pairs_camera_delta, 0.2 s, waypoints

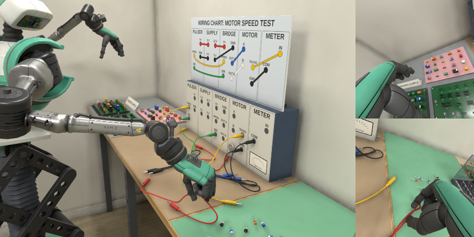R 60 207 795, 3 92 40, 98 4 -18, 8, tips 15 31 124, 16 63 126, 6 44 73, -10 41 65, -22 39 59. L -319 -308 1466, 1 95 31, -70 23 -67, 96, tips 15 12 123, 21 -106 124, 4 -106 125, -13 -107 122, -28 -104 102. Base. Camera 510, -1 -95 -31

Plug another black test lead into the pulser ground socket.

R: position x=-8 y=-9 z=+21 rotation rx=-0.2 ry=-10.6 rz=-3.4 grip=-1 thumb thumb_x=+0 thumb_y=+0 thumb_z=+0 index index_x=+0 index_y=+0 index_z=+0 middle middle_x=-1 middle_y=+0 middle_z=+1 ring ring_x=+0 ring_y=+0 ring_z=+0 little little_x=+1 little_y=+0 little_z=+1 | L: position x=+0 y=+0 z=+0 | base forward=+0 left=+0 turn_left=+0.0
